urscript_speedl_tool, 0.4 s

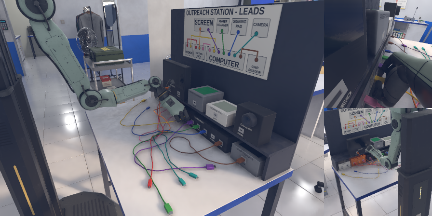R 119 535 1011, 42 87 24, 46 2 -89, 2, tips 20 41 128, 24 71 131, 8 55 76, -14 52 67. Camera 566, -1 42 91, 100 1 0

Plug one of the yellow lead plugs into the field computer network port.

speedl(in_tool([0.005, 0.000, 0.005, 0.00, 0.00, 0.00]), a=5)
rq_move(255)
set_thumb([0.000, 0.000, 0.000])
set_index([0.000, 0.000, 0.000])
set_middle([0.000, 0.000, 0.000])
set_ring([0.000, 0.000, 0.000])
